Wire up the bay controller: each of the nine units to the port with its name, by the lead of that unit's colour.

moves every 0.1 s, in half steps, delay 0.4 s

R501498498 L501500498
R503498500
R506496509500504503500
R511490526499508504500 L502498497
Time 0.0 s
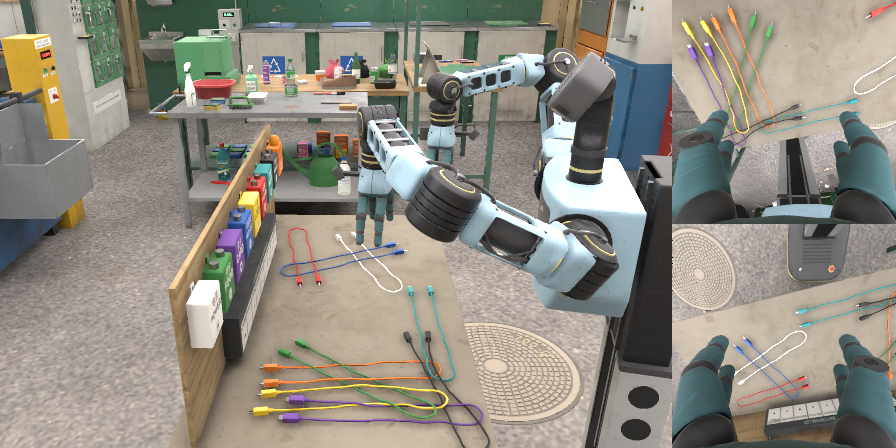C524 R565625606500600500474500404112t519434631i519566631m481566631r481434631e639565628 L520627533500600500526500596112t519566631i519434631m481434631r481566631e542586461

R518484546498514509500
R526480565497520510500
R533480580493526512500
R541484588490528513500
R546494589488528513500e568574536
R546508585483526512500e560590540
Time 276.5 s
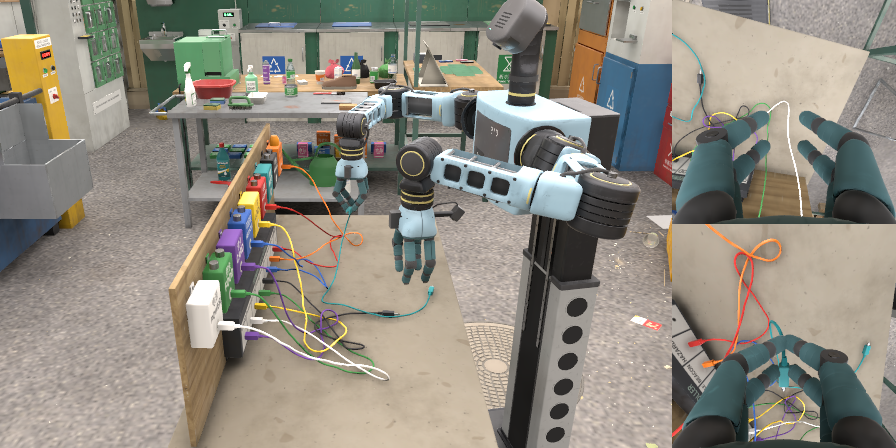C524 R509655633500600499590499456000t519498629i519506632m481511630r481489630e546598701 L536635499498600500516500401030t519523631i519477631m481477631r481524631e606590468

R446548539502596501500
R434566535502574501500
R423584532502552501500
R412594527500528503500e462528454
R408592523
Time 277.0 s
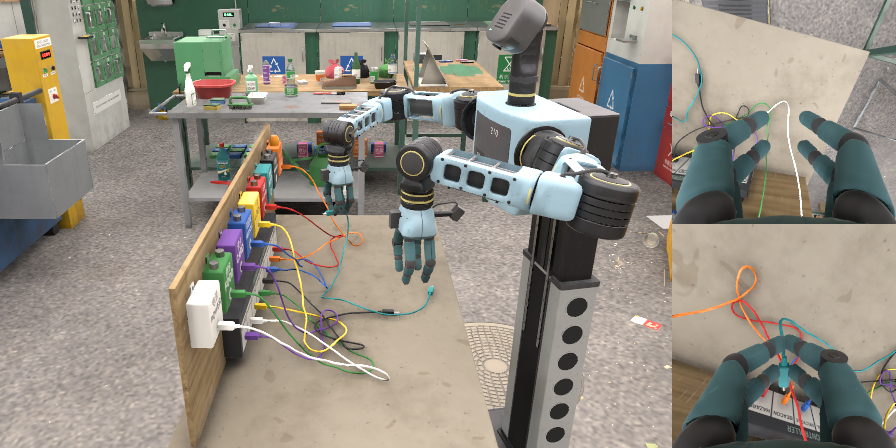C524 R500663642500600499528499404000t519498629i519506632m481511630r481489630e547601702 L536635499498600500516500401030t519523631i519477631m481477631r481524631e606590468

R412574517
R426552512
R448530506
R469512502
hold
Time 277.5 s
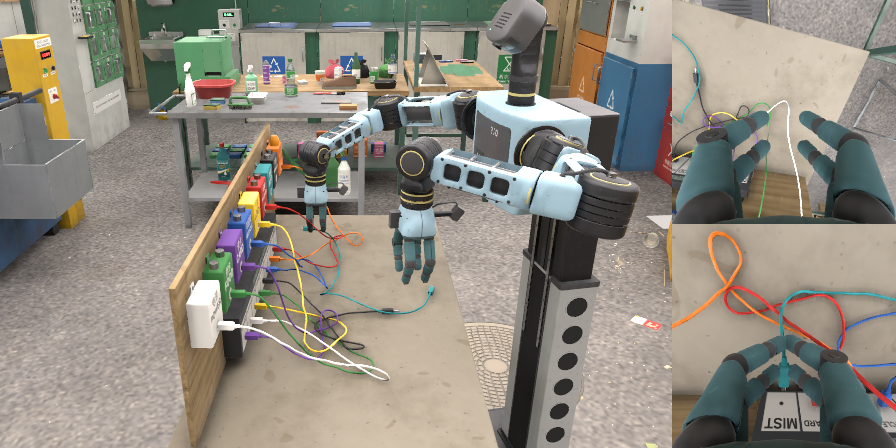C524 R481681648500600500497500400000t519498629i519506632m481511630r481489630e539607693 L535635499498600499516500401030t519523631i519477631m481477631r481524631e606590468

R497500500
hold
R502500501500500500500
hold
hold
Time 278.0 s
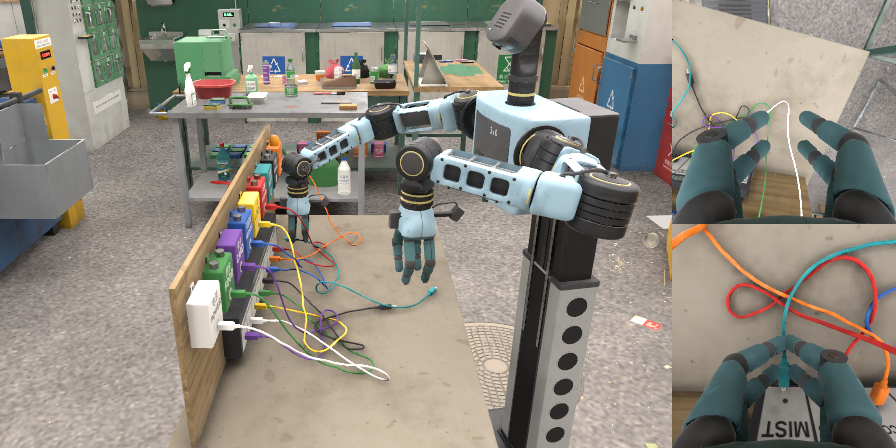C524 R472686649499600500498500400000t519498629i519506632m481511630r481489630e536610687 L536635499498600500516500401030t519523631i519477631m481477631r481524631e606590468

hold
hold
hold
R503498500
hold
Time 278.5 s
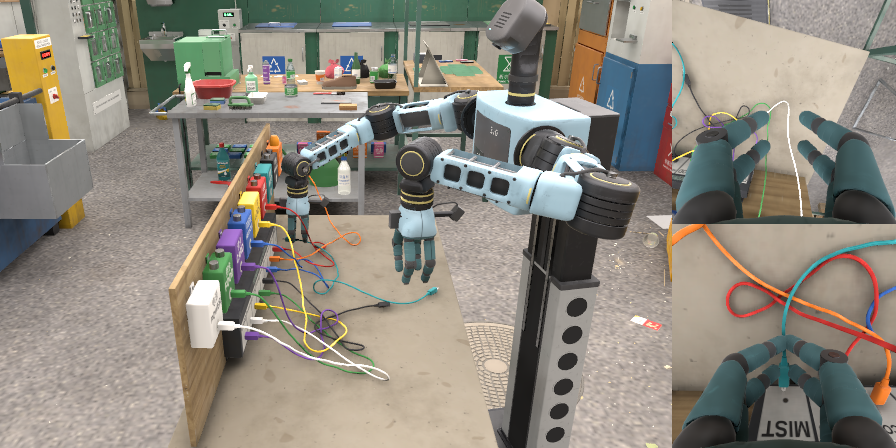C524 R472687650499600500498500400000t519498629i519506632m481511630r481489630e536610687 L536635499498600500516500401030t519523631i519477631m481477631r481524631e606590468

hold
R503498500
hold
hold
hold
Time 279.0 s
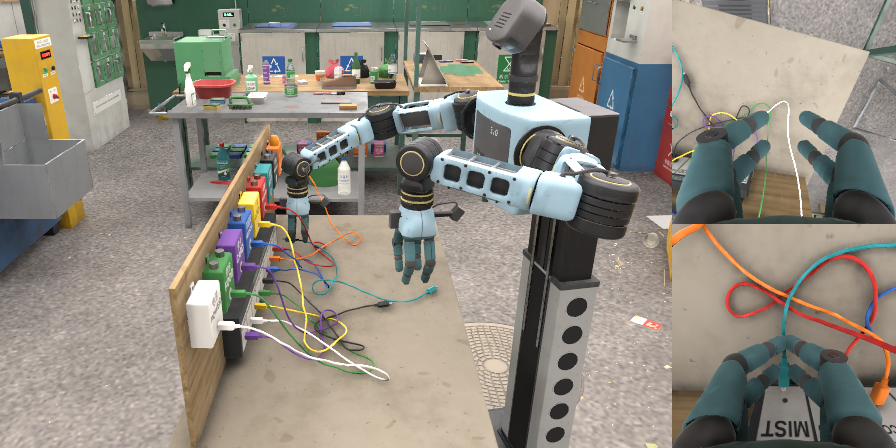C524 R472686649499600500498500400000t519498629i519506632m481511630r481489630e536610687 L536635499498600500516500401030t519523631i519477631m481477631r481524631e606590468

R490498500
R478498499
R474498498
R480498500
R487498500
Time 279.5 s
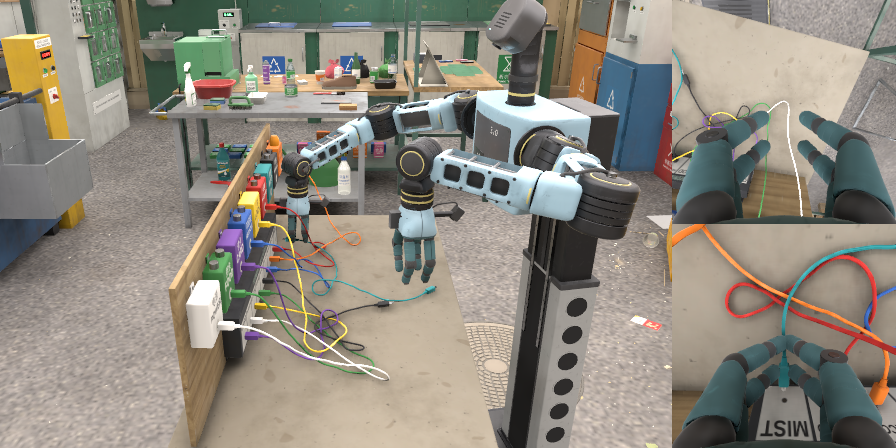C524 R472686649499600500498500400000t519498629i519506632m481511630r481489630e536610686 L536635499498600500516500401030t519523631i519477631m481477631r481524631e606590468

R492498501
R492498501
R492496501
R490496503
R489498502
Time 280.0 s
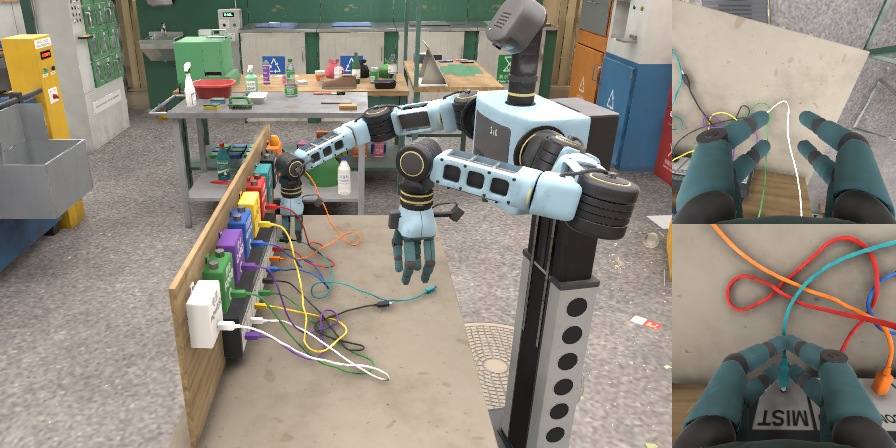C524 R467686649499600500498500400000t519498629i519506632m481511630r481489630e534610682 L536635499498600500516500401030t519523631i519477631m481477631r481524631e606590468

R486500502
R483500502
R480500503
R482500501
R483500502
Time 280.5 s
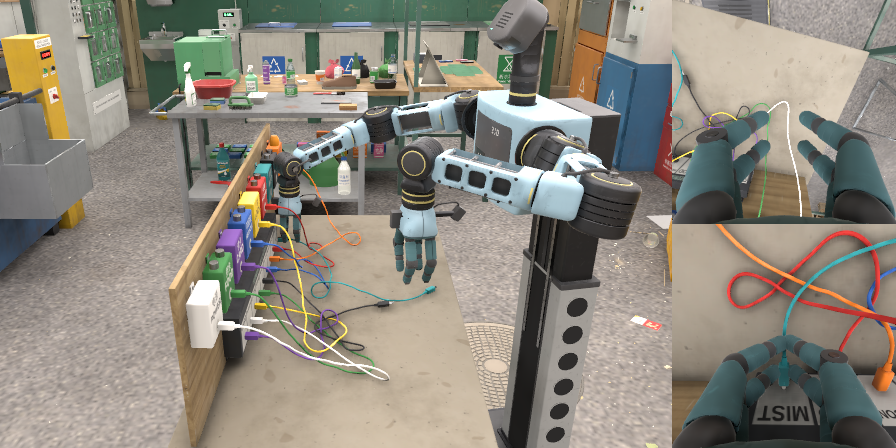C524 R466686649500600500498500400000t519498629i519506632m481511630r481489630e533611680 L536634499497600500516500401030t519523631i519477631m481477631r481524631e606590468

hold
R493500502
R500496500
hold
R500496500
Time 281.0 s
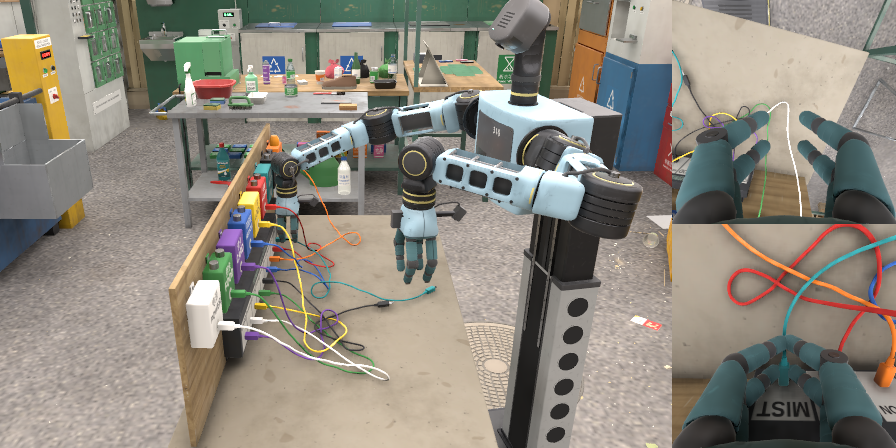C524 R464686649500600500498500400000t519498629i519506632m481511630r481489630e532611677 L536635499498600500516500401030t519523631i519477631m481477631r481524631e606590468

hold
hold
hold
R502496501
R504496501
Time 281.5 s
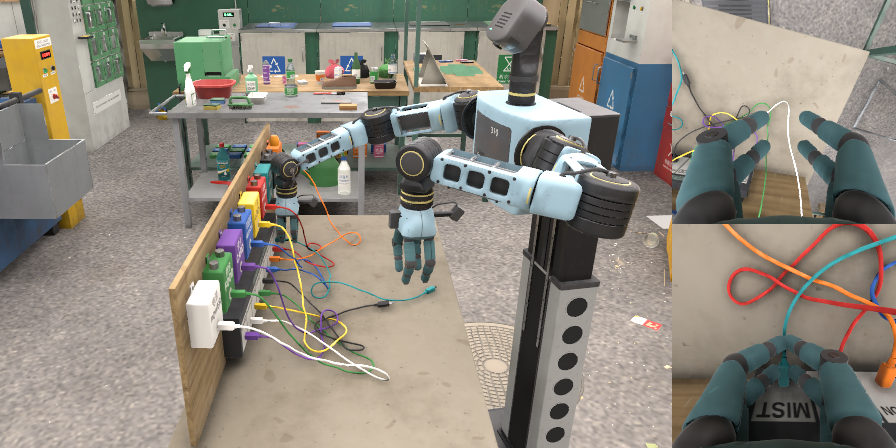C524 R464686649500600500498500400000t519498629i519506632m481511630r481489630e532611679 L536635499498600499516500401030t519523631i519477631m481477631r481524631e606590468

hold
hold
hold
hold
hold
R506494499
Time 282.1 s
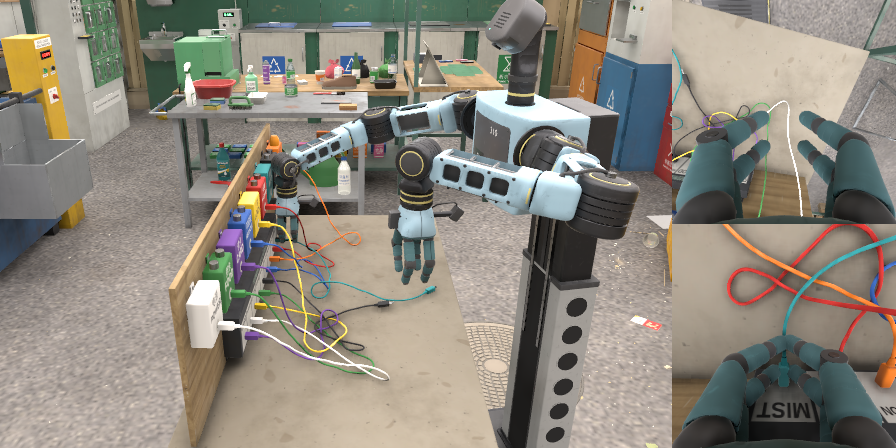C524 R464686649499600500498500400000t519498629i519506632m481511630r481489630e533610680 L535635499498600499516500401030t519523631i519477631m481477631r481524631e606590468

hold
hold
hold
Rt500533472i500452446m500453454r500547454
Rt500523482i500460464m500461469r500538469
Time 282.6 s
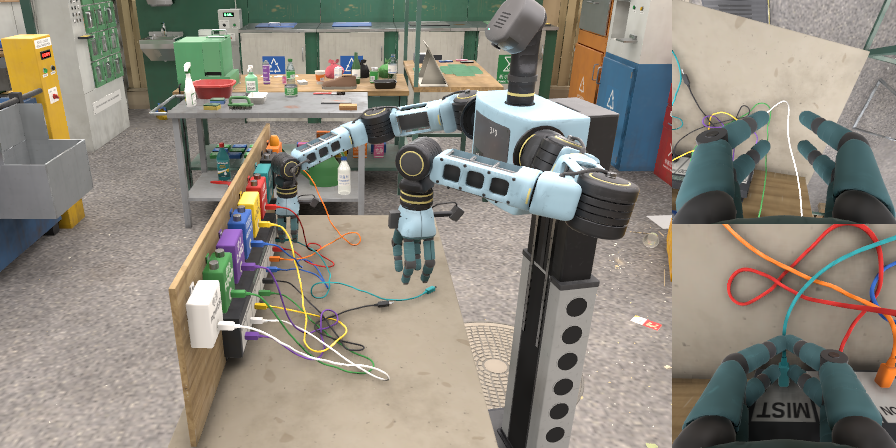C524 R465686649499600500498500400000t519498629i519506632m481511630r481489630e533610680 L535635499498600499516500401030t519523631i519477631m481477631r481524631e606590468

Rt500500497i500489490m500487492r500513492
Rt500482501i500514498m500509500r500491500
Rt500481502i500519500m500513501r500488501
Ri500521501m500514501r500487501
Ri500511501m500508501r500492501
R502500501i500503500m500503500r500498500
Ri500499501m500499500
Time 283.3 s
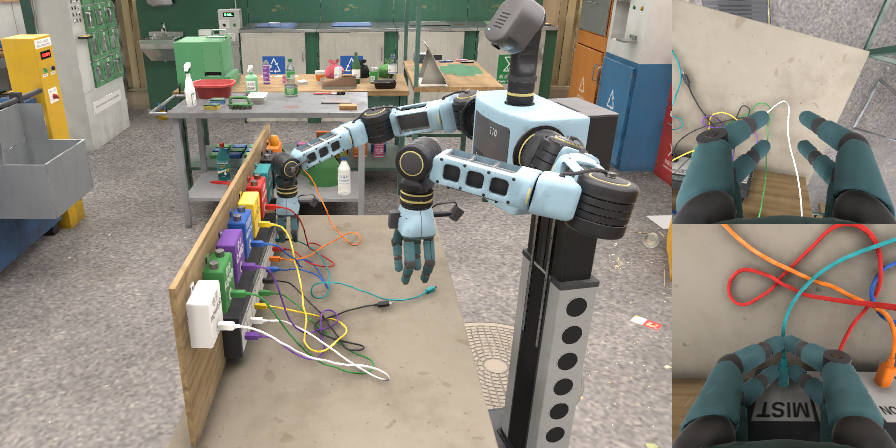C524 R465686649499600500498500400006t519488629i519510629m481514630r481485630e533610680 L535635499498600499516500401030t519523631i519477631m481477631r481524631e606590468

Rm500499500
hold
R506494502
R510488500
R520476500
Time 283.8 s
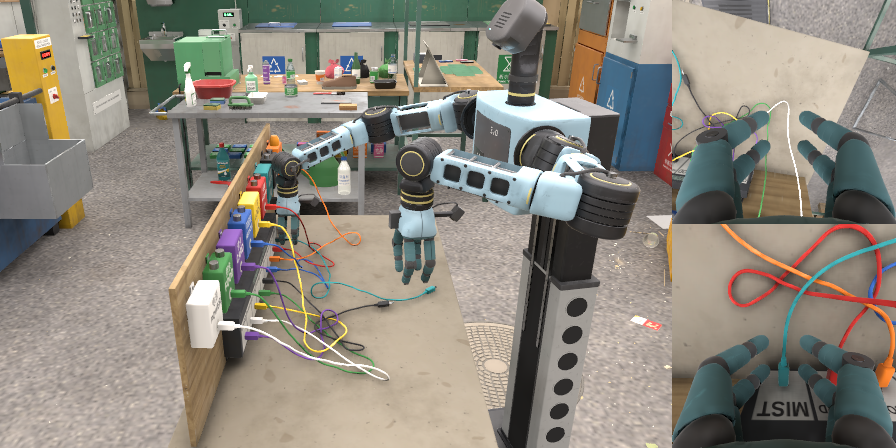C524 R465686649499600500498500400031t519477631i519524631m481524631r481476631e533610680 L535635499498600500516500401030t519523631i519477631m481477631r481524631e606590468

R534460498
R556438495
R578422493
R595410486500494500500
R607412480498484499500
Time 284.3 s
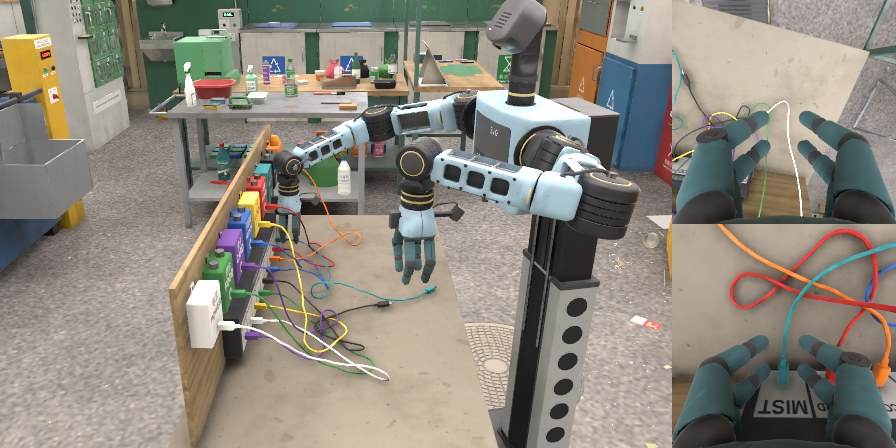C524 R467683649499600500498500400030t519477631i519523631m481523631r481476631e534608684 L536635499498600500516500401030t519523631i519477631m481477631r481524631e606590468

R606426472500462497500
R600446463500440497500
R589468454500418497500
R581484448500402497500e504488505
R575494444501392498500
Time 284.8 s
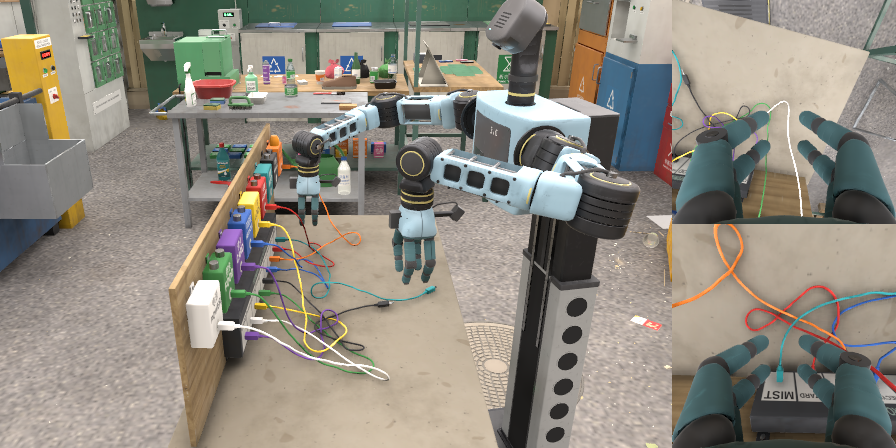C524 R485666646498600500504500400030t519477631i519523631m481523631r481476631e543602698 L536635499498600500516500401030t519523631i519477631m481477631r481524631e606590468

R573502440501388498500
R568512439500388500500
R565520436498388499500
R564526435498388499500
R562528434500388497500
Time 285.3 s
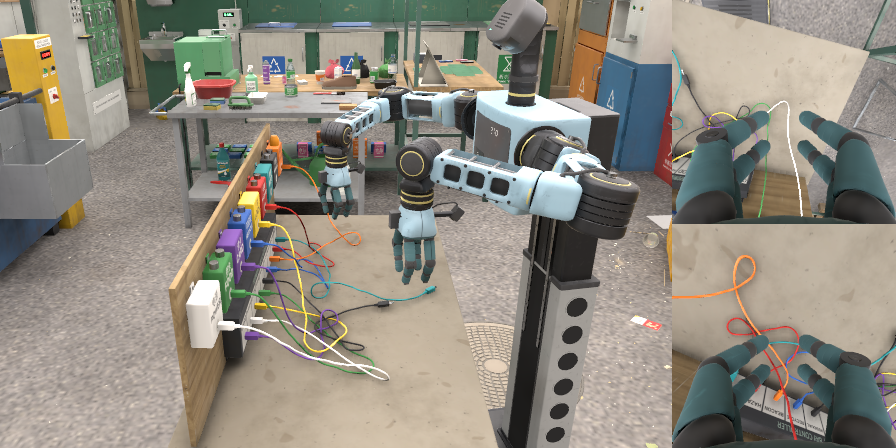C524 R504661634498600500570501429030t519477631i519523631m481523631r481476631e545600700 L536635499498600500516500401030t519523631i519477631m481477631r481524631e606590468

R562530431500388500500
R560530427500388500500e464512451
R562532424498388499500e462508441
R562532421498390499500e462514434
R564532421498390499500e464518425
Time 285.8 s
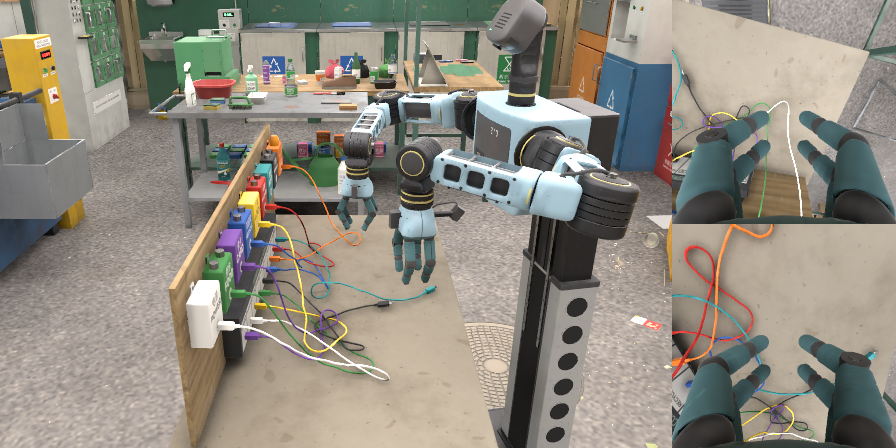C524 R516666621500600499600500497030t519477631i519523631m481523631r481476631e539603694 L536635499498600499516500401030t519523631i519477631m481477631r481524631e606590468

R566530419498390499500e466518419
R572530424498388499500e470514417
R579530432498388499500
R588532443497388500500
R591534456498390499500
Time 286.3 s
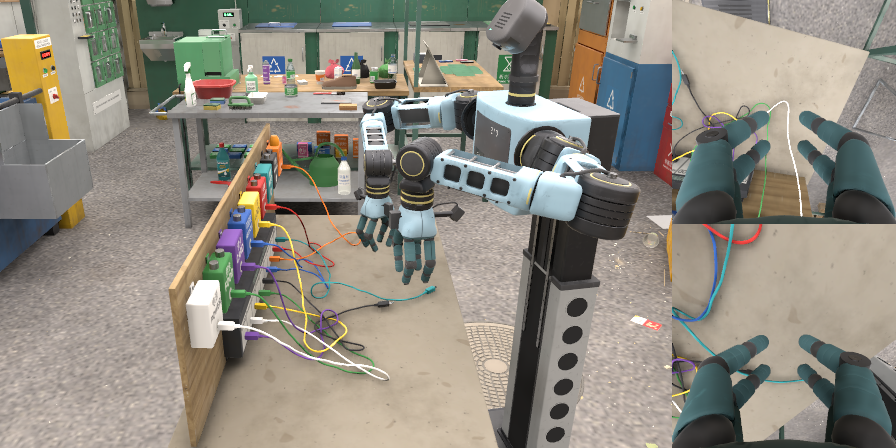C524 R530673604501600499569500572030t519477631i519523631m481523631r481476631e531606678 L536635499498600499516500401030t519523631i519477631m481477631r481524631e606590468

R584538465498390499500
R569542474498394499500
R549544482498404499500
R530540487500420500500
R516530495500446500500
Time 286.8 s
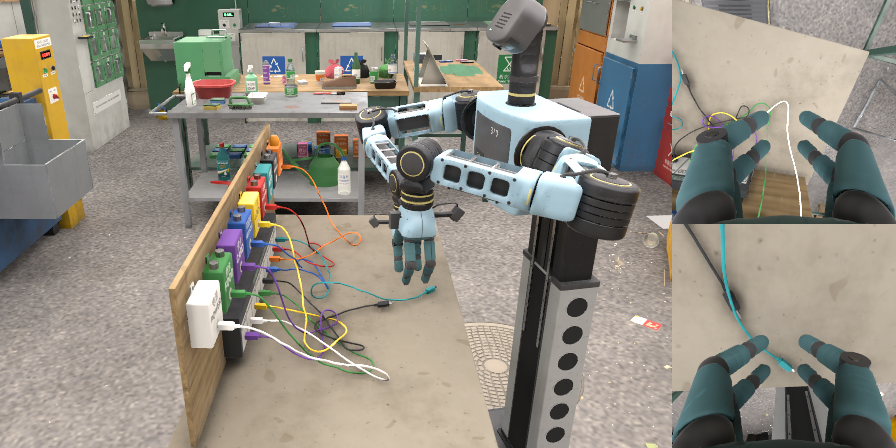C524 R547680591502600501492499600030t519477631i519523631m481523631r481476631e527609661 L536635499498600500516500401030t519523631i519477631m481477631r481524631e606590468

R508518499499468502500
R504508501497484500500
hold
hold
hold
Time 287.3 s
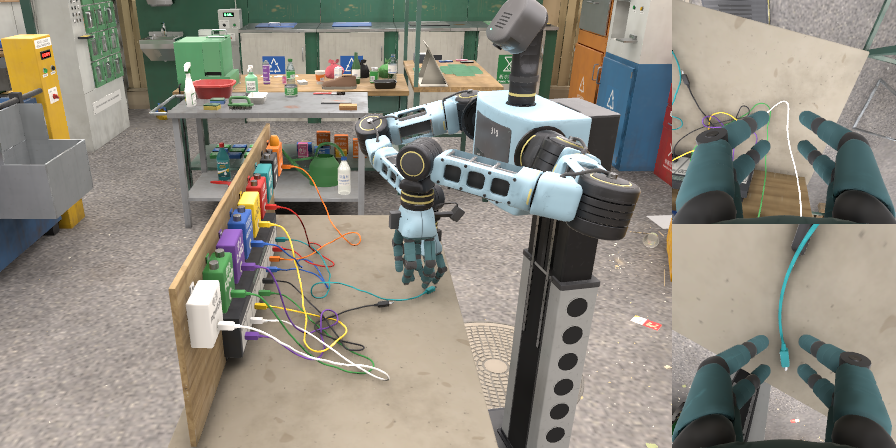C524 R556689587501600502436499577030t519477631i519523631m481523631r481476631e527612654 L536635499498600500516500401030t519523631i519477631m481477631r481524631e606590468

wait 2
R500502503
hold
R500502503
hold
R500500503
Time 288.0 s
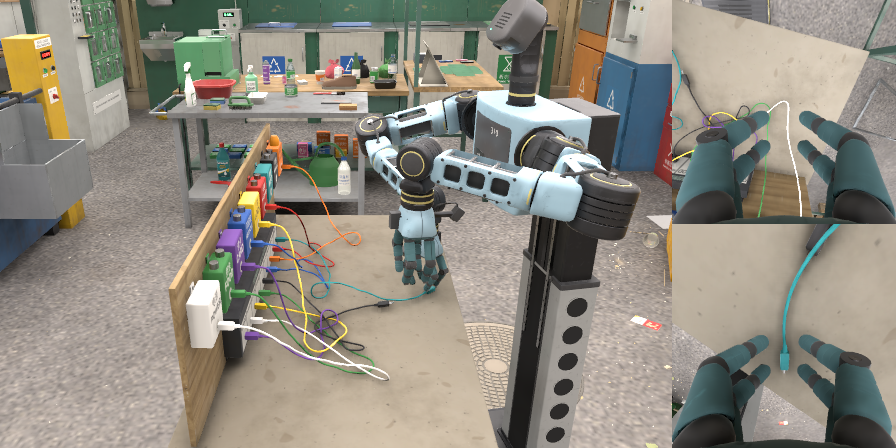C524 R556689587501600501432500574030t519477631i519523631m481523631r481476631e527612654 L536635499498600500516500401030t519523631i519477631m481477631r481524631e606590468

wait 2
R502518504500504500500t500505500i500494500m500495500r500505500
R504534508500506500500
R504540508t500505500i500494500m500495500
R502534507500502500500t500505500i500494500m500495500r500505500
R502522504t500505500i500494500m500495500r500505500
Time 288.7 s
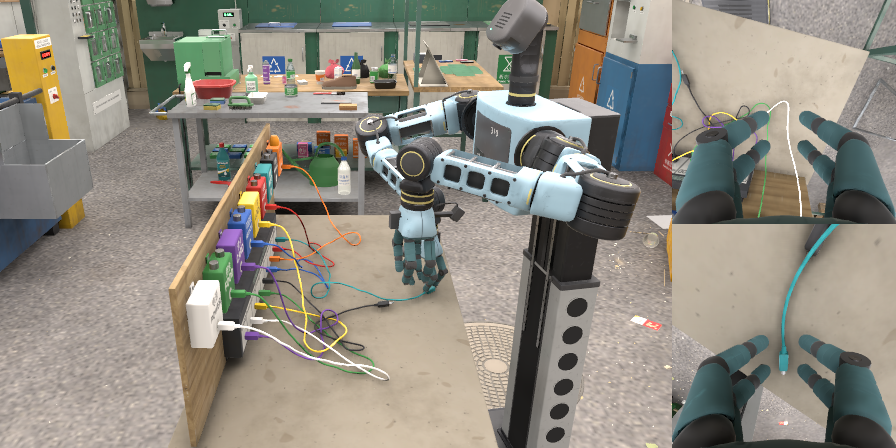C524 R556690587501600501433500574028t519478631i519522631m481522631r481477631e527612654 L536635499498600500516500401030t519523631i519477631m481477631r481524631e606590468

Rt500505500i500494500m500495500
R502504501t500505500i500494500m500495500r500505500
Rt500505500i500494500m500495500r500505500
Rt500505500i500494500m500498500r500502500
Rt500505500i500494500m500501500r500499500
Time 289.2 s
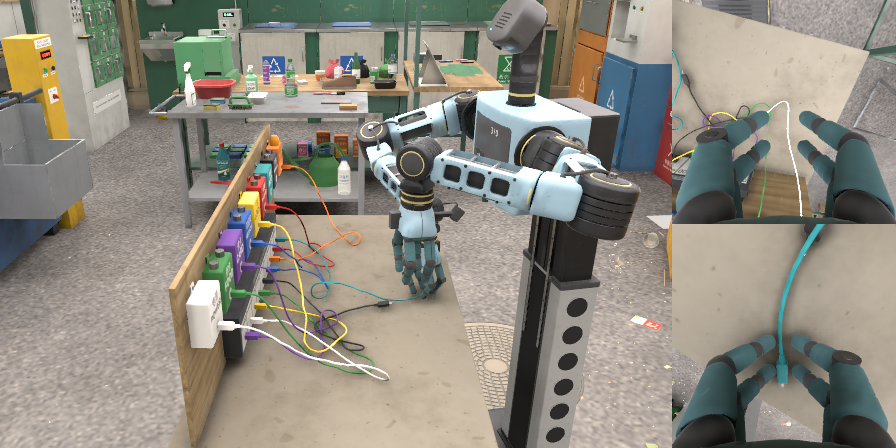C524 R556697588502600501434500575012t519485631i519514631m481515631r481484631e528615654 L536635499498600500516500401030t519523631i519477631m481477631r481524631e606590468

Rt500505500i500494500
Rt500506499i500493499
Rt500503499i500496498m500497499r500503499
Rt500518490i500474484m500474487r500526487
Rt500531478i500457463m500457468r500543468
Rt500538468i500450445m500451451r500549452
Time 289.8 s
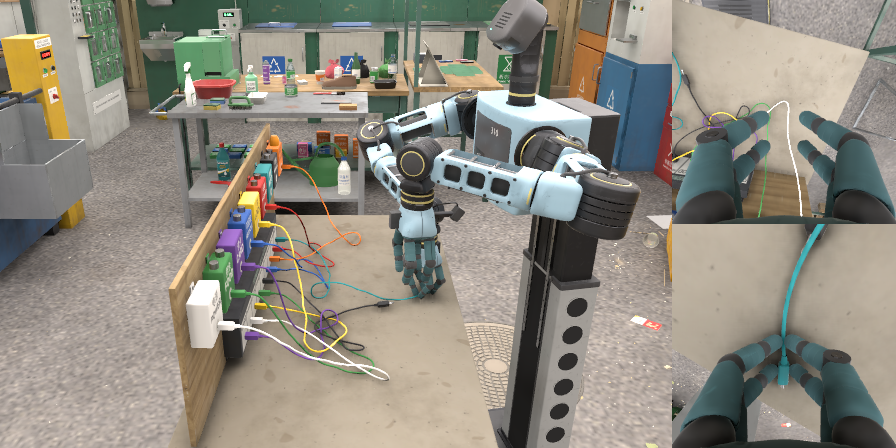C524 R556697588501600501434500576001t519491632i519508633m481514632r481485631e528615654 L536635499498600500516500401030t519523631i519477631m481477631r481524631e606590468

hold
hold
R502496501i500451446
R502486501t500536470i500453447
R502472501
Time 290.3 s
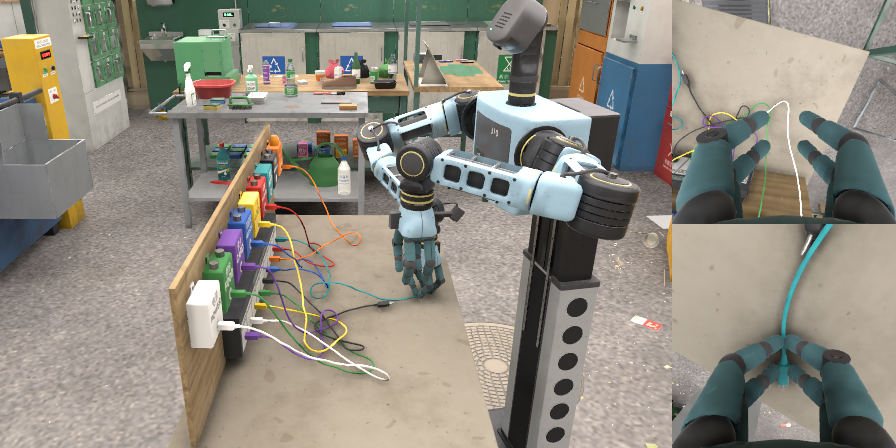C524 R556697588501600501435500576000t519493631i519507631m481510631r481489630e528615654 L536635499498600500516500401030t519523631i519477631m481477631r481524631e606590468

R502462501
R502460504
R500462503
R502470501
R502482501
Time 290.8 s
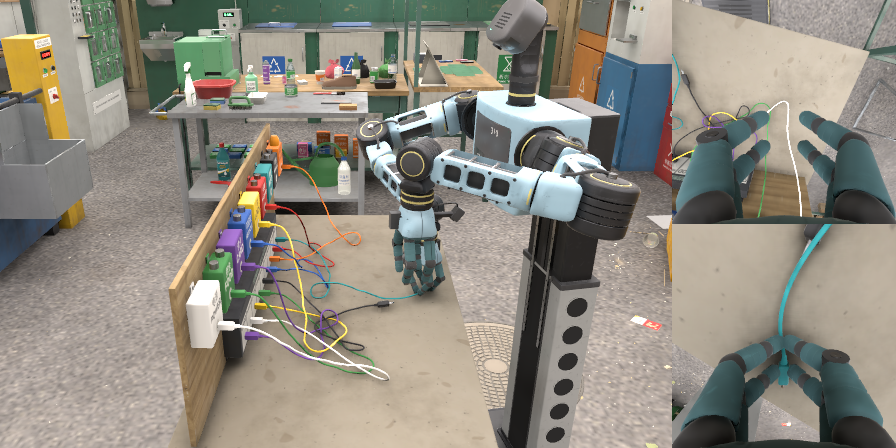C524 R556693588502600501434500576000t519494631i519506631m481510631r481489630e528614654 L536635499498600500516500401030t519523631i519477631m481477631r481524631e606590468

hold
hold
hold
R498492503500508500500
R491484506500518500500
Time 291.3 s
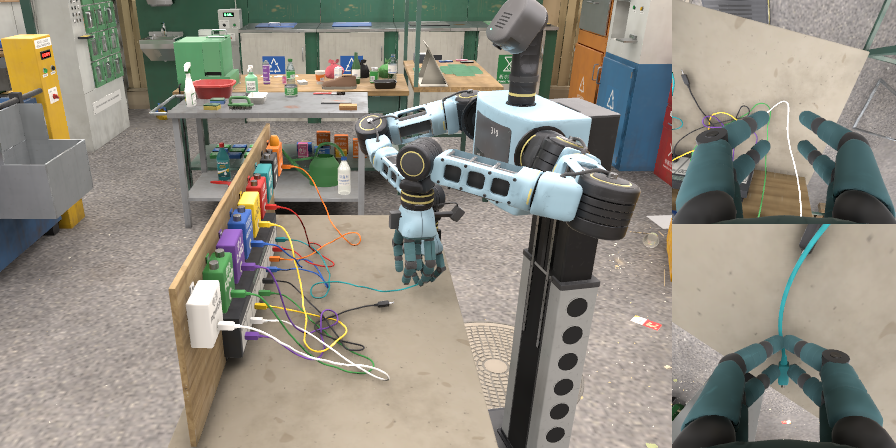C524 R556688588501600501434500576000t519494630i519506631m481510631r481489630e527611655 L536635499498600500516500401030t519523631i519477631m481477631r481524631e606590468

R478468509500538500500
R466454512500560500500
R455436514500582500500e498472539
R448424519500600500500e500466543
R446414522502608501500
R448412526502612501500
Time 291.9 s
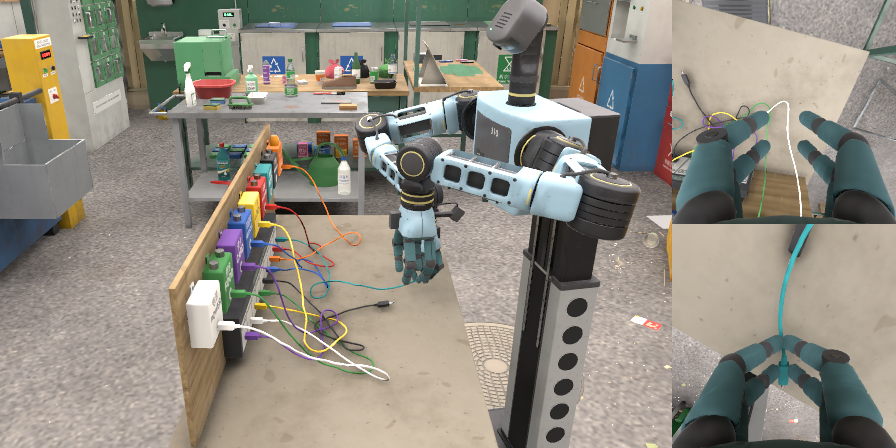C524 R553684588502600501446500584000t519494630i519506631m481510631r481489630e527609658 L536635499498600500516500401030t519523631i519477631m481477631r481524631e606590468

R453410532500614500500
R460412540500614500500
R464416548500614500500
R466424555501614498500
R462438561501616498500
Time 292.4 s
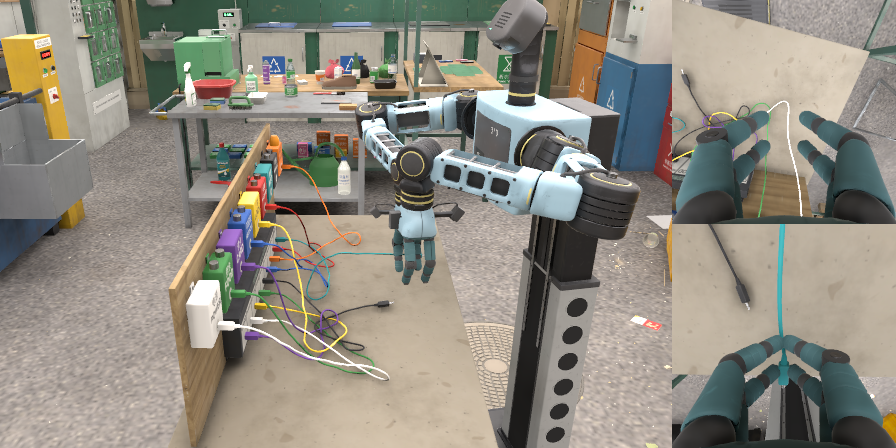C524 R542667592502600500519500598000t519494630i519506631m481510631r481489630e527602669 L536635499498600500516500401030t519523631i519477631m481477631r481524631e606590468

R457454568503614500500e528476566
R452468571502614501500e535482566
R449480574502614501500e536486562
R446486572500614500500e536492555
R444488571500614500500
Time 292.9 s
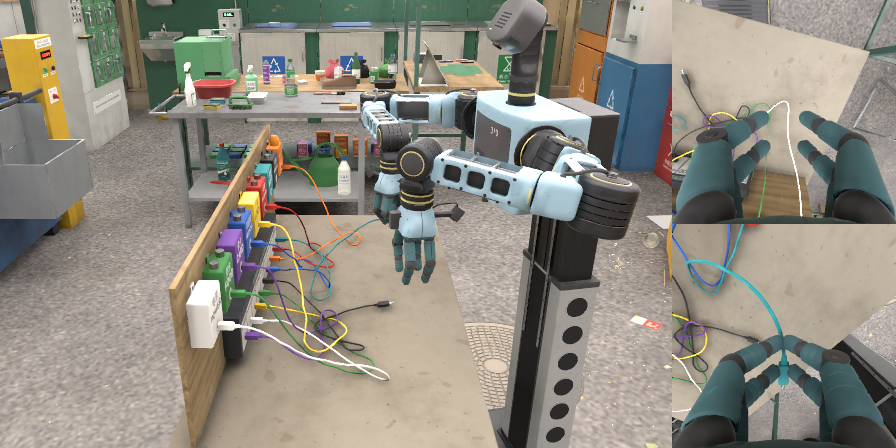C524 R533651603501600498587500549000t519494630i519506631m481510631r481489630e532596682 L536635499498600500516500401030t519523631i519477631m481477631r481524631e606590468

R444488568500614500500
R442488564502614501500
R440488560502614501500
R438488559502614501500
R432488557502610501500
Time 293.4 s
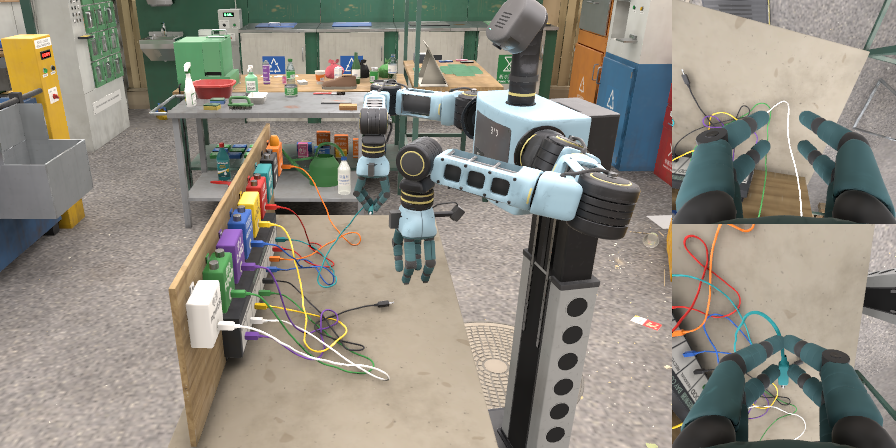C524 R521647618500600497594500466000t519494630i519506631m481510631r481489630e540594695 L536635499498600500516500401030t519523631i519477631m481477631r481524631e606590468

R425488556502604501500e505490504
R411492556500586500500
R394496555500564500500
R379500552502538501500
R372506547500518503500
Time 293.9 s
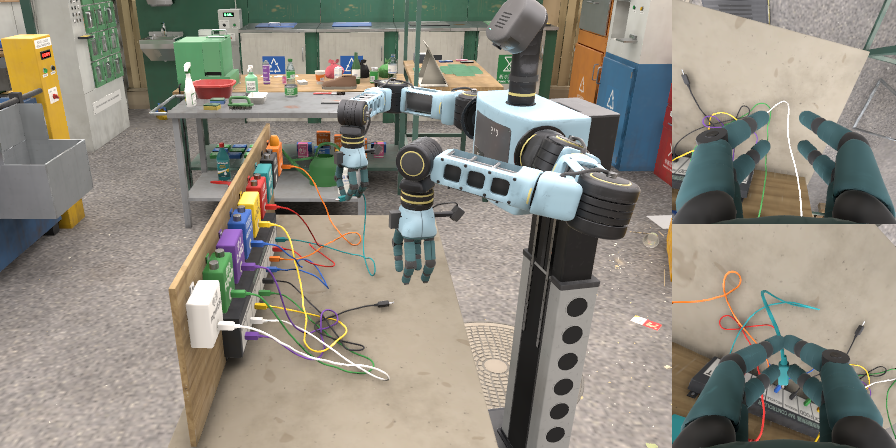C524 R507644631498600499537500407000t519494630i519506631m481510631r481489630e544594699 L536635499498600500516500401030t519523631i519477631m481477631r481524631e606590468

R386510535500506503500
R408510523
R439508512
R466506505
R486502502
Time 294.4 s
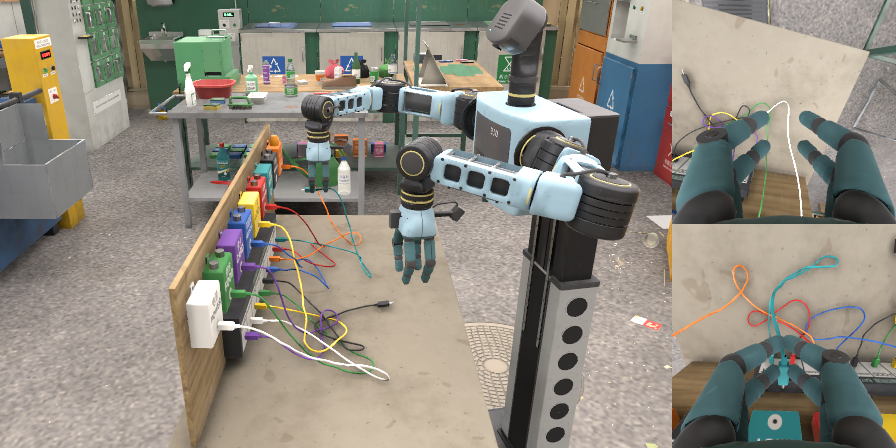C524 R482644642499600500499500400000t519494630i519506631m481510631r481489630e539593693 L535635499498600499516500401030t519523631i519477631m481477631r481524631e606590468

hold
R500500500
hold
hold
hold
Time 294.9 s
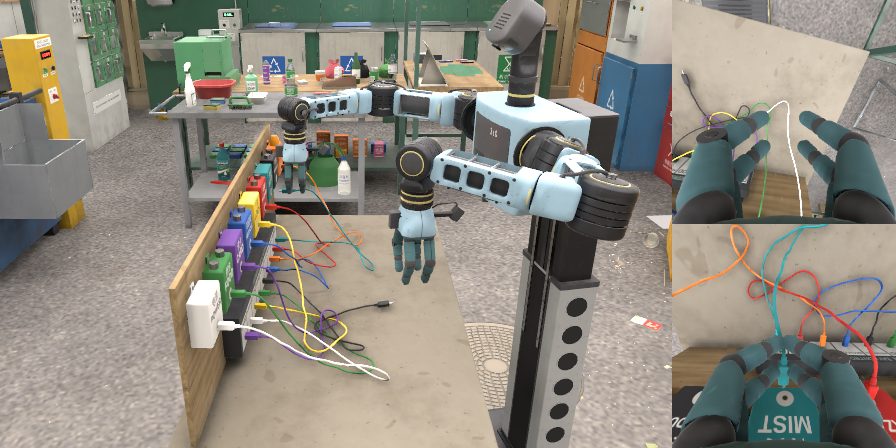C524 R471646644498600500499500400000t519494630i519506631m481510631r481489630e535594688 L536635499498600500516500401030t519523631i519477631m481477631r481524631e606590468

hold
hold
R504498501
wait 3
R491500498500502503500
R482500497
R480500497500502503500
R483500500
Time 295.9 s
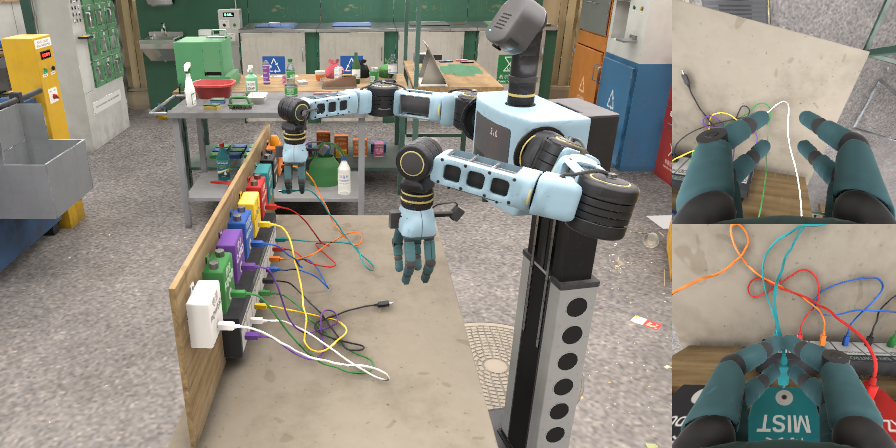C524 R471646644498600500500500400000t519494630i519506631m481510631r481489630e535594688 L536635499498600500516500401030t519523631i519477631m481477631r481524631e606590468

R486498502
R489498502
R492498501
R492500501
R492500501
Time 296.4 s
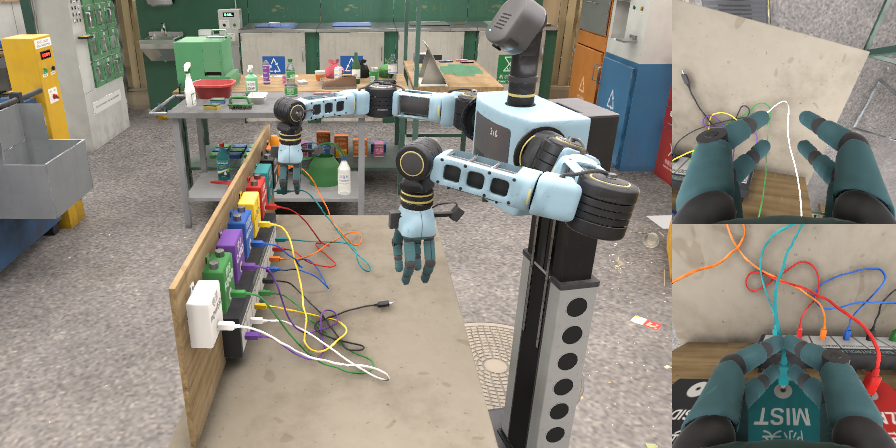C524 R467646643497600500499500400000t519494630i519506631m481510631r481489630e534594685 L535635499498600500516500401030t519523631i519477631m481477631r481524631e606590468

R489500502
R486500502
R485502504
R485502504
R483502502
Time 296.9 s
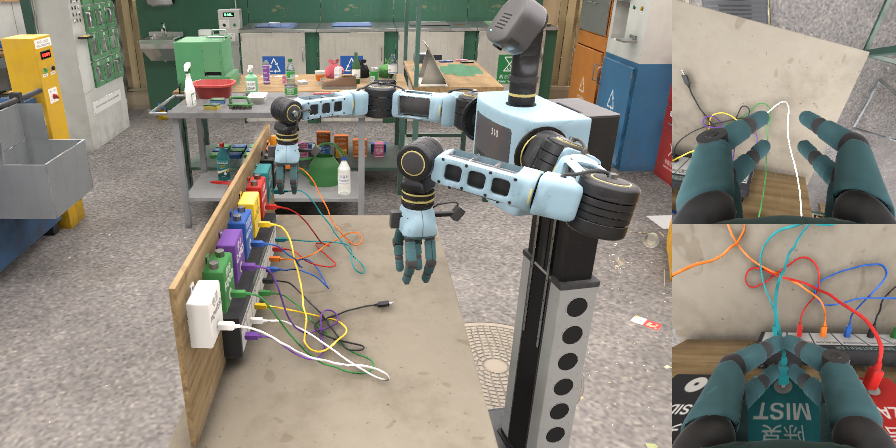C524 R466646643497600500499500400000t519494630i519506631m481510631r481489630e533594683 L536634499497600500516500401030t519523631i519477631m481477631r481524631e606590468

R483502502
hold
R495500504
R500498503
R502498501
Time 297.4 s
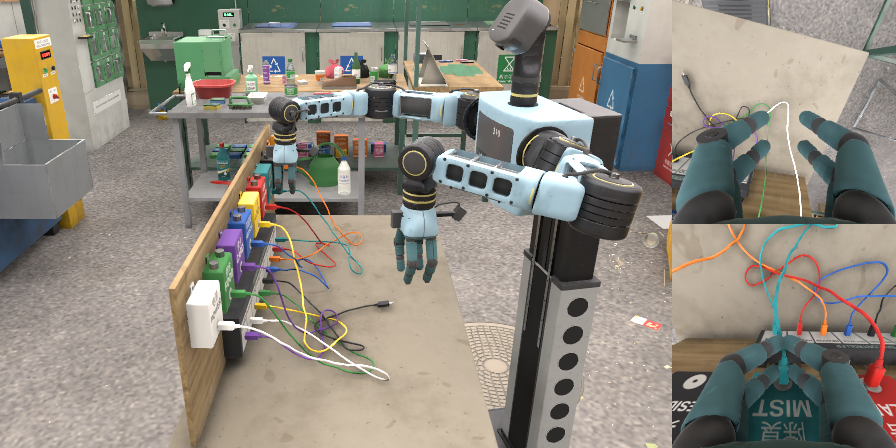C524 R464646643497600500499500400000t519494630i519506631m481510631r481489630e532594681 L536634499497600500516500401030t519523631i519477631m481477631r481524631e606590468

hold
hold
hold
R503496500
R504496501
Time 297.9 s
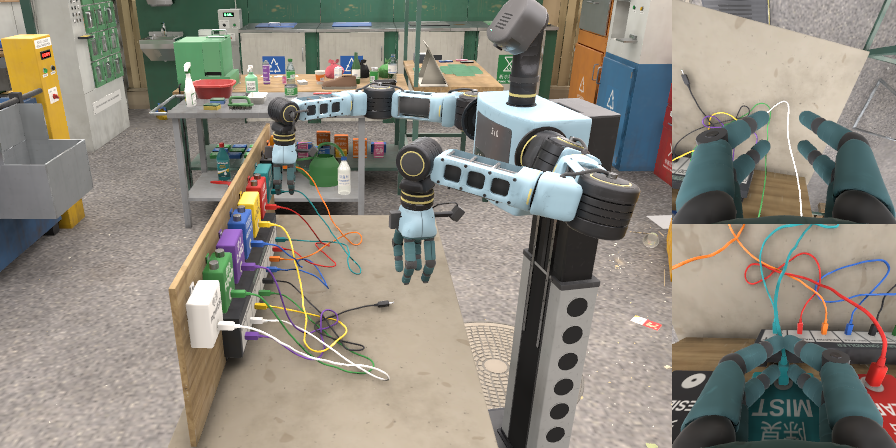C524 R464646644497600500499500400000t519494630i519506631m481510631r481489630e532594682 L536635499498600500516500401030t519523631i519477631m481477631r481524631e606590468

R507498500
hold
hold
hold
Rt500535471i500453448m500453452r500547453
Rt500525481i500462466m500461468r500539469
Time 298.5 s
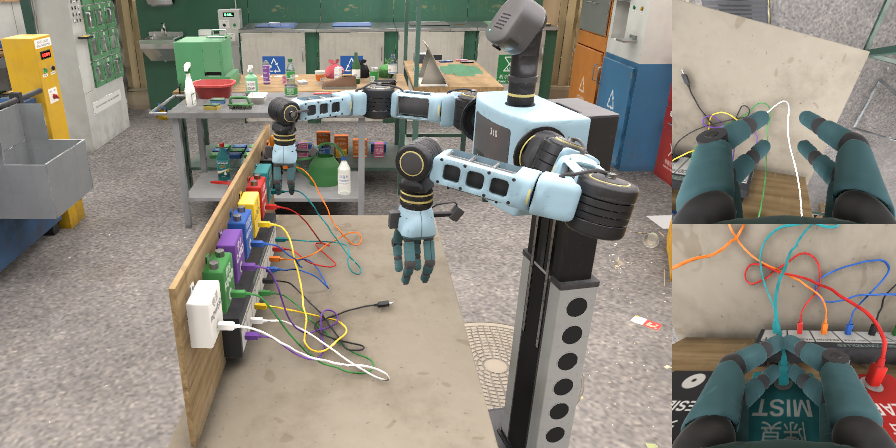C524 R464646644496600500499500400000t519494630i519506631m481510631r481489630e532594683 L535635499498600500516500401030t519523631i519477631m481477631r481524631e606590468

Rt500503495i500489491m500487491r500514492
Rt500485500i500514500m500510500r500491500
Rt500483502i500519501m500513501r500488501
R504496501t500482502i500520501m500514501r500487501
Rt500493501i500511501m500508501r500492501
Rt500499500i500503500m500502500r500498500
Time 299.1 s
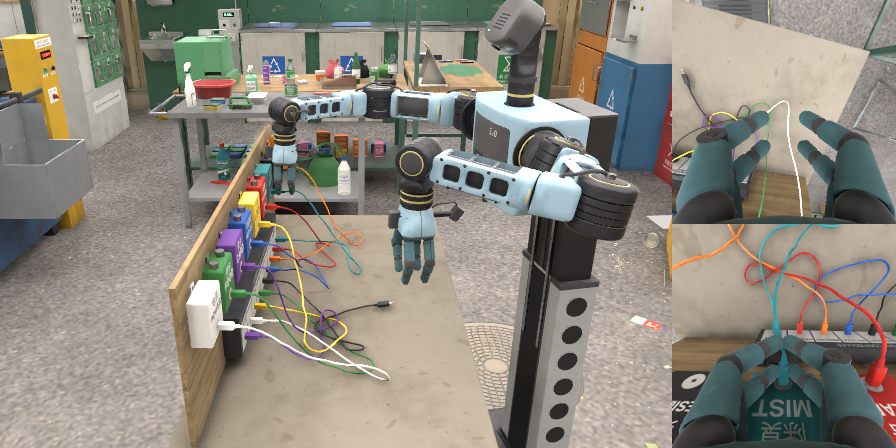C524 R464646644496600500499500400007t519487629i519510630m481514630r481485630e532594683 L535635499498600499516500401030t519523631i519477631m481477631r481524631e606590468

Rt500502500i500499500
hold
R504498501
R507494500
R510490500
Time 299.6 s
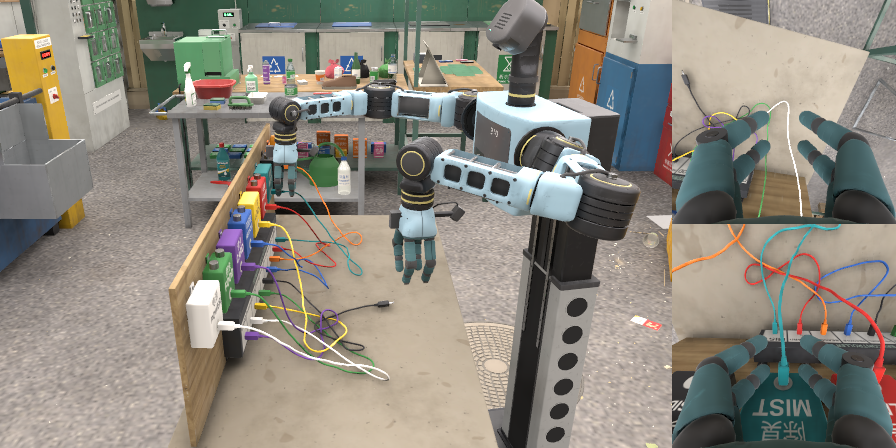C524 R464646644496600500499500400032t519476631i519524631m481524631r481476631e532594683 L536635499498600500516500401030t519523631i519477631m481477631r481524631e606590468

R520478497500494500500
R533468490500484500500
R550464473500462500500
R565468456500438500500
R577482438500414500500
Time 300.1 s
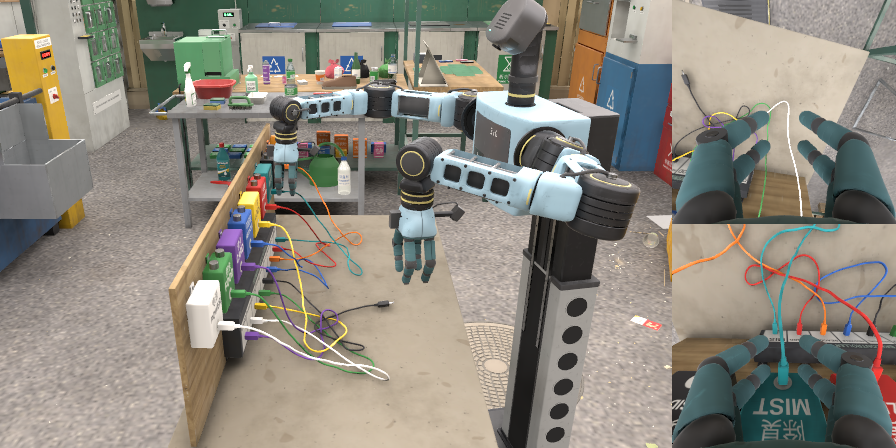C524 R466644643496600500499500400031t519477631i519524631m481524631r481476631e533593684 L536635499498600500516500401030t519523631i519477631m481477631r481524631e606590468

R582498424500398497500e504498505
R584514415500388497500e496502495
R582528411500384497500e489504482
R579540412500384497500e483514472
R573550412500384497500
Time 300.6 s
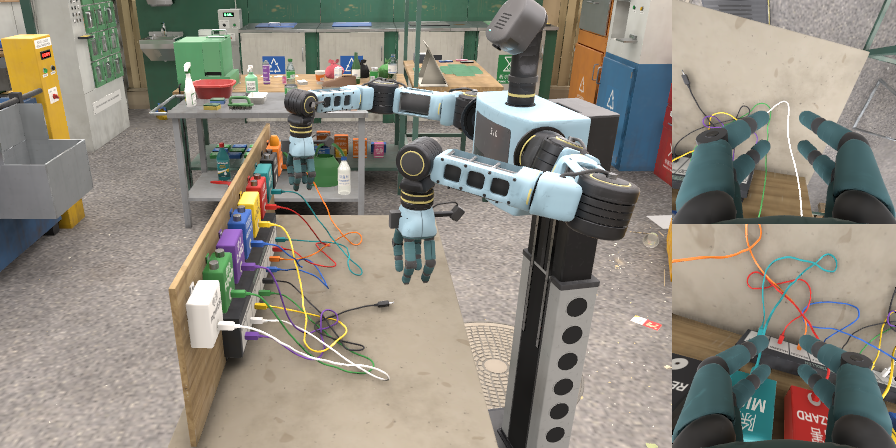C524 R481639631496600499552501415031t519477631i519524631m481524631r481476631e535592688 L536634499498600500516500401030t519523631i519477631m481477631r481524631e606590468

R568560413501384498500
R565572414501384498500
R563578412498384499500
R562580411498384499500
R561580408498384499500
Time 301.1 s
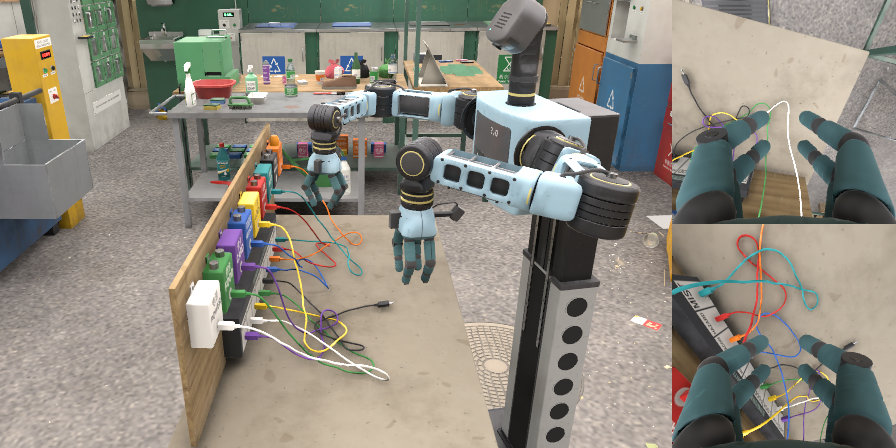C524 R495648614499600498597500477031t519477631i519524631m481524631r481477631e532595683 L536635499498600500516500401030t519523631i519477631m481477631r481524631e606590468

R562582407500384500500
R565582404500384500500
R566582402497384500500
R561582408497384500500
R556582419497388500500
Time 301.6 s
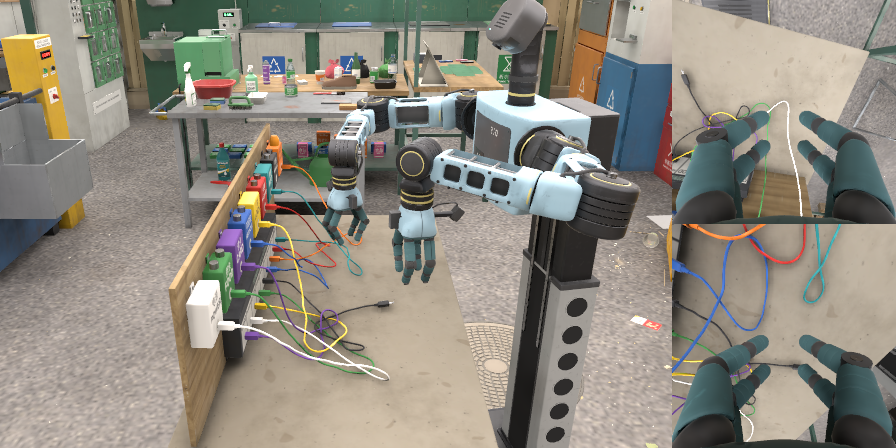C524 R508666594502600499580499560031t519477631i519524631m481524631r481477631e527603668 L536635499498600499516500401030t519523631i519477631m481477631r481524631e606590468

R541574438499400502500
R526564459499414502500
R513544480497440500500
R506526492497464500500
R501512498497484500500
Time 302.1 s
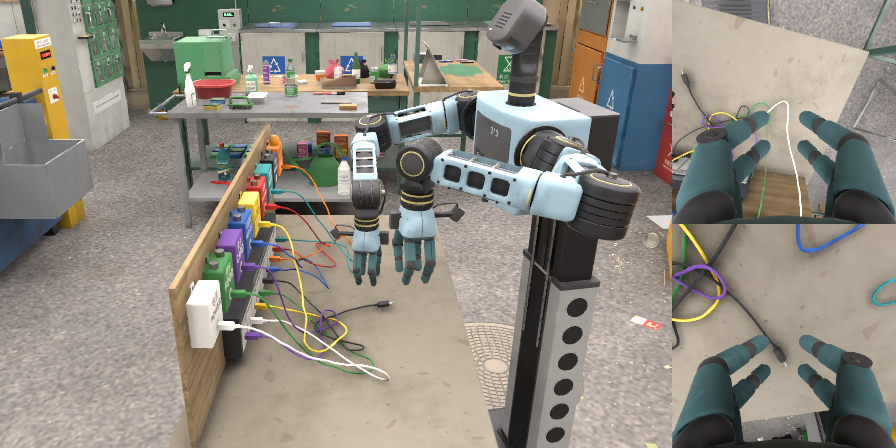C524 R521684575503600501508499600031t519477631i519524631m481524631r481477631e527611649 L536635499498600500516500401030t519523631i519477631m481477631r481524631e606590468

R502504501499494502500
hold
hold
hold
hold
